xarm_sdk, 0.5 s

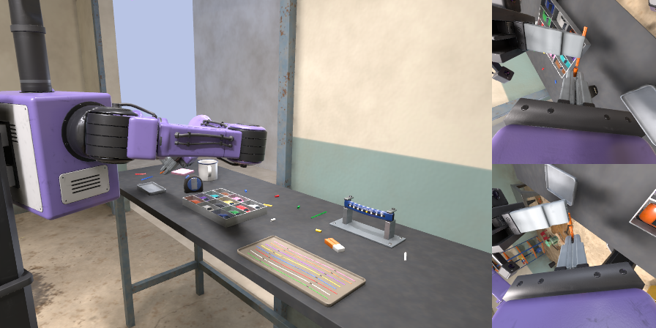R 460 47 125, -15 69 -71, 14 -69 -71, 3. L 512 72 126, 15 -69 -71, -15 69 -71, 6. Base. Camera -339 -849 434, 80 56 -24, 57 -82 0
right.set_servo_cartesian([460.3, 46.9, 125.3, -135.0, 0.3, 12.0])
right.set_gripper_position(29)
left.set_servo_cartesian([511.6, 72.2, 125.9, -134.9, 0.1, -167.7])
left.set_gripper_position(55)
base.move(0.0, 0.0, 0.0)

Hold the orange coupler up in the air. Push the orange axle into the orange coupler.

right.set_servo_cartesian([467.8, 49.3, 124.9, -135.1, 0.3, 12.0])
right.set_gripper_position(0)
left.set_servo_cartesian([511.7, 72.3, 125.8, -134.9, 0.1, -167.7])
left.set_gripper_position(0)
